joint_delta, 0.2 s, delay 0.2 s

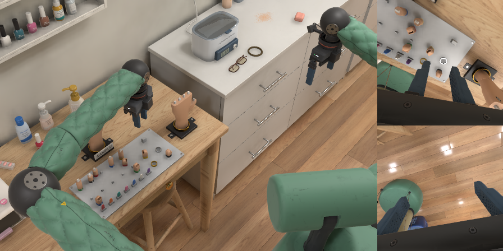R joints -66 82 95 120 102 -116 25, 463 -630 268, 0 0 -100, 0 -100 0, 110. L joints 106 17 -99 89 105 -85 91, 789 -100 163, 0 -1 -100, 36 -93 1, 34. Torso joints 486. Base. Camera -106 528 1313, 49 -47 -74, -68 -73 1

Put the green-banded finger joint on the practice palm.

R499499499500499501499500 L470583510550461488122500 B500500500
